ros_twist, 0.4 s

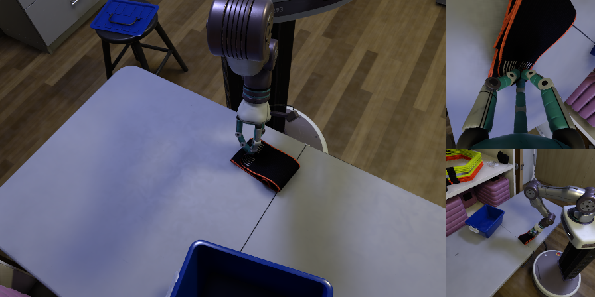R 290 -129 36, 41 -23 -88, 46 -79 41, 0, tips 0 -8 124, 6 3 125, -5 3 124. Camera 748 -248 799, -53 6 -85, 24 97 -8

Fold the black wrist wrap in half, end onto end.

twist: {linear: {x: -0.003, y: -0.004, z: 0.000}, angular: {x: 0.00, y: 0.00, z: 0.00}}
gripper: {position: 0.001}
thumb: {thumb_x: 0.000, thumb_y: 0.000, thumb_z: 0.000}
index: {index_x: 0.000, index_y: 0.000, index_z: 0.000}
middle: {middle_x: 0.000, middle_y: 0.000, middle_z: 0.000}
